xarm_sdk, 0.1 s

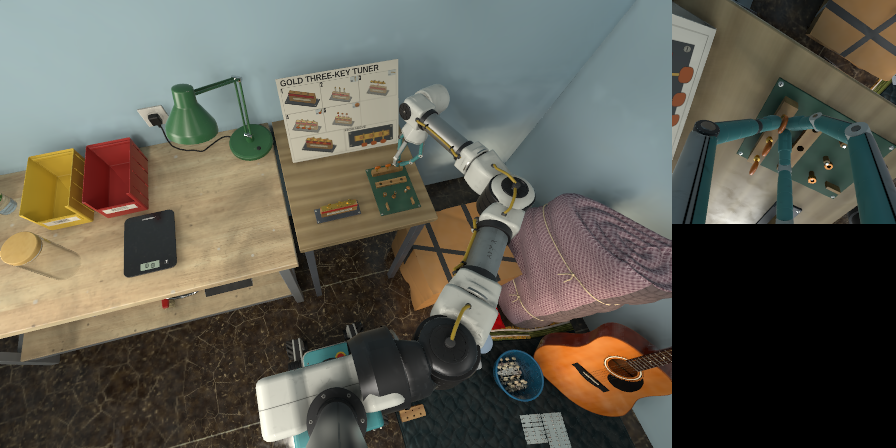R 659 -414 53, 0 15 -99, -100 0 0, 5, tips 0 -9 199, 6 5 198, -8 6 199. Base. Camera 43 -25 1050, 40 -10 -91, -24 -97 0
arm.set_servo_cartesian([658.7, -413.6, 52.5, 180.0, 8.9, -89.9])
arm.set_gripper_position(26)
arm.move_thumb(0.0, -9.4, 199.4)
arm.move_index(6.5, 5.3, 198.2)
arm.move_middle(-7.6, 5.6, 198.6)
base.move(0.0, 0.0, 0.0)

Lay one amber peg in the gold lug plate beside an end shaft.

arm.set_servo_cartesian([659.0, -413.6, 78.0, 180.0, 8.9, -89.9])
arm.set_gripper_position(0)
arm.move_thumb(0.0, -4.4, 198.4)
arm.move_index(4.9, 1.9, 197.5)
arm.move_middle(-3.8, 1.2, 197.3)
base.move(0.1, 0.0, 0.0)
